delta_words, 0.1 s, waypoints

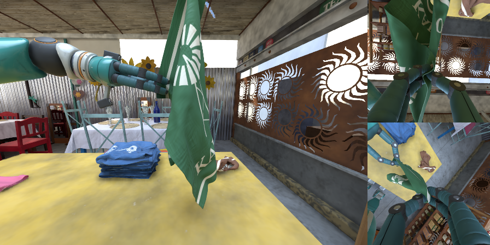R 33 -229 274, 28 88 39, 54 -48 69, 0, tips 0 -8 145, 12 4 147, -12 4 147. L -52 -35 298, 97 24 6, -6 1 100, 0, tips 0 3 145, 12 -4 147, -12 -2 146. Base. Head 0 10. Camera 1099, 0 17 98, 100 0 0

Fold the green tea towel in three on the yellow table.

R right 0t500526485i500478488m500479488 L away 1 tipaway 0 open 1t500476485i500521488m500520489 B500500500 E500503
